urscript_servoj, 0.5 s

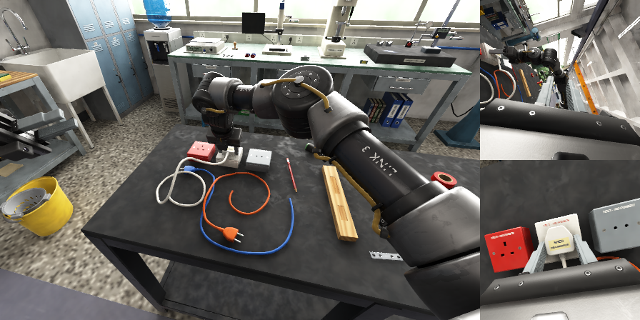R joints 102 -3 -118 50 -71 4 -9, 722 -114 54, 35 -17 -92, -43 -90 0, 53. L joints 51 41 -8 87 -65 43 -60, 579 254 306, 13 -97 21, -51 11 85, 26. Torso joints 626. Base. Head -13 40. Camera 133 -19 513, 74 -17 -65, -23 -97 0
servoj([1.7722, -0.0561, -2.0541, 0.8787, -1.2436, 0.0674, -0.1568]) # right
rq_move(132) # right
servoj([0.8880, 0.7214, -0.1459, 1.5189, -1.1373, 0.7470, -1.0536]) # left
rq_move(194) # left
set_torso([0.626])
set_base([0.000, 0.000, 0.0000])
set_head([-0.2299, 0.7044])

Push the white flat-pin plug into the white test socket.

servoj([1.8096, -0.0414, -2.0278, 0.9381, -1.2743, 0.0557, -0.1259]) # right
rq_move(98) # right
servoj([0.8859, 0.7225, -0.1432, 1.5222, -1.1370, 0.7472, -1.0520]) # left
